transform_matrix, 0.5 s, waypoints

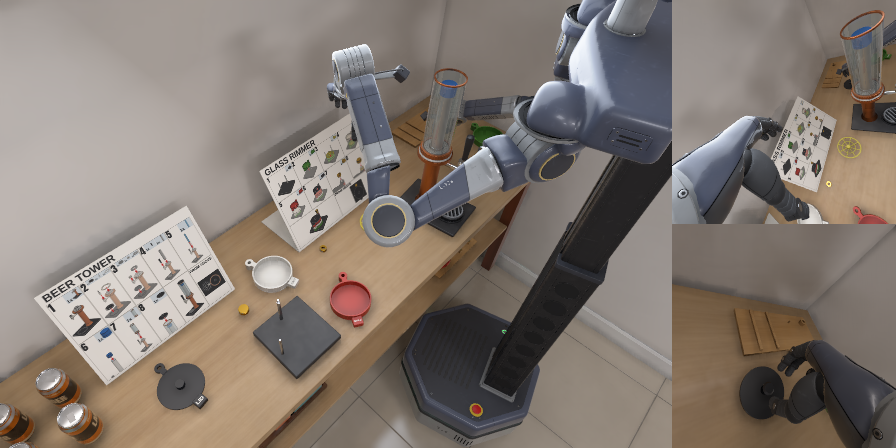R 434 -457 81, 0 0 -100, 50 -87 0, 40, tips 15 20 124, 24 74 125, 6 75 125, -10 40 66, -21 39 59. L 497 142 532, 0 0 -100, -57 82 0, 96, tips 15 16 120, 21 -110 122, 4 -110 123, -13 -110 120, -28 -109 99. Base. Camera 84 941 1196, 32 -57 -76, -87 -50 0
right matrix: 0.866 0.499 0.000 0.434 0.499 -0.866 -0.001 -0.457 0.000 0.001 -1.000 0.081; gripper: 0.040; thumb: 0.015 0.020 0.124; index: 0.024 0.074 0.125; middle: 0.006 0.075 0.125; ring: -0.010 0.040 0.066; little: -0.021 0.039 0.059
left matrix: -0.822 -0.570 0.000 0.497 -0.570 0.822 0.000 0.142 0.001 0.000 -1.000 0.532; gripper: 0.096; thumb: 0.015 0.016 0.120; index: 0.021 -0.110 0.122; middle: 0.004 -0.110 0.123; ring: -0.013 -0.110 0.120; little: -0.028 -0.109 0.099
base: 0.000 0.000 0.000

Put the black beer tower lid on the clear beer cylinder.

right matrix: 0.866 0.500 0.000 0.433 0.500 -0.866 -0.001 -0.460 0.000 0.000 -1.000 0.032; gripper: 0.039; middle: 0.006 0.074 0.125
left matrix: -0.822 -0.570 -0.001 0.497 -0.570 0.822 -0.001 0.141 0.001 0.000 -1.000 0.532; thumb: 0.015 0.017 0.121; ring: -0.013 -0.111 0.120; little: -0.029 -0.108 0.099
